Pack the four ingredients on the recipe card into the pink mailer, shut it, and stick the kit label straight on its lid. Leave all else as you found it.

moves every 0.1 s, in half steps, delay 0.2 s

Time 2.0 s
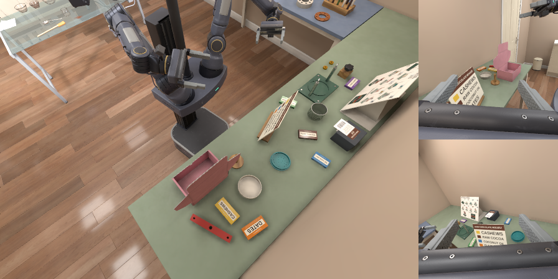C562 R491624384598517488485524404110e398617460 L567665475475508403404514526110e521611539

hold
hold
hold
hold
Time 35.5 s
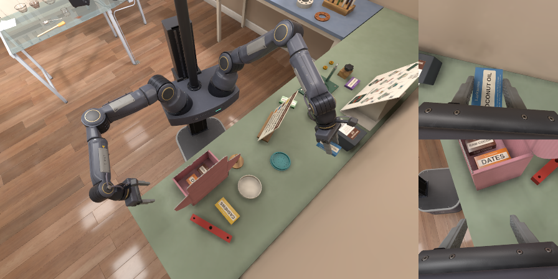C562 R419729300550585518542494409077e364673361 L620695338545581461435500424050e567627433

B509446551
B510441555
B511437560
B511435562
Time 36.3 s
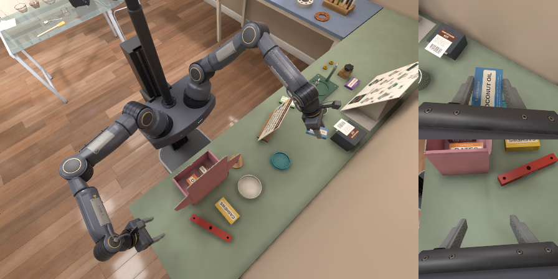C562 R434730259542585533569494428077e364673298 L612695360555581478463500407050e530627433

B509445552
B508452546
B506460538
B504470529
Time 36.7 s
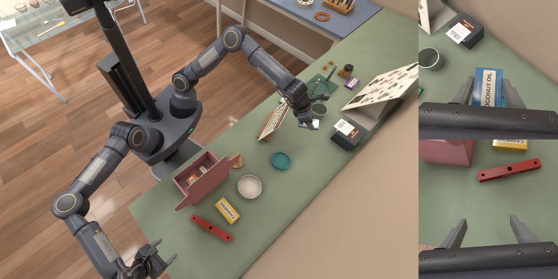C562 R447730241536584540580494440077e370673269 L605695370558581487479500402050e514627429

B503479521
B502489510
hold
hold
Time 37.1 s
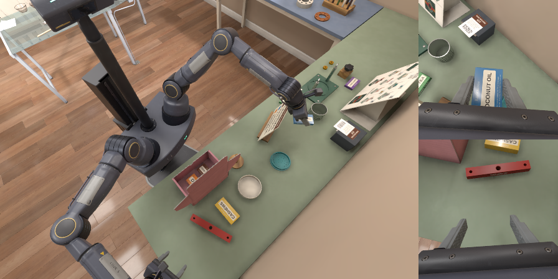C562 R453730234533584543584494447077e374673259 L602695375559581492487500401050e508627427

L498498502
hold
hold
hold
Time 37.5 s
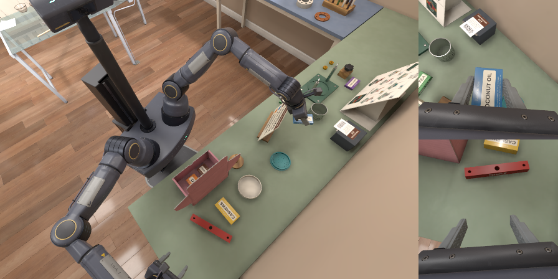C562 R454730233532585543585494447077e374673258 L602695375559581492487500401050e507627426

hold
R509498516500492500500
R521500529498484500500
R536502547498474502500
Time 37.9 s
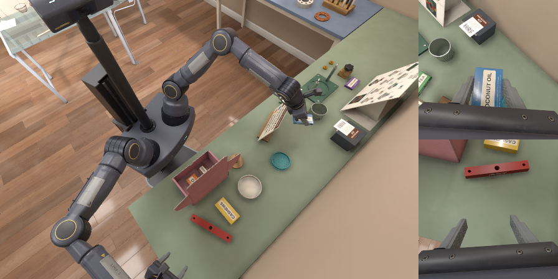C562 R454730233532584543585494447077e374673258 L602695375559581492487500401050e507627426

R544502558498466502500
R548502564496462502500
R546502562496464502500
R548502564498462500500
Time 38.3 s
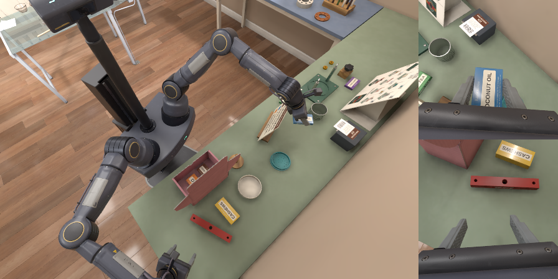C562 R463731245520586548595495470077e384674256 L602695375559581492487500401050e507627426

R548502562498462500500 L498498502
R546502562496462502500
R546502562496464502500
R546502560498464502500
